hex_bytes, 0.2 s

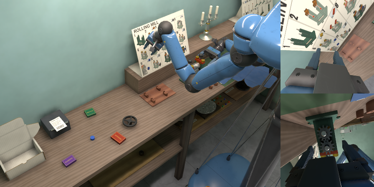R 429 1117 1567, -74 30 -60, 63 0 -77, 94. L 61 913 1397, -32 85 42, 77 49 -41, 44. Base. Camera 1224, 1 67 74, 100 -1 0

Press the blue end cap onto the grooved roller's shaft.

7D08077458168367C200077E8A18A57D27D16B388D800800800
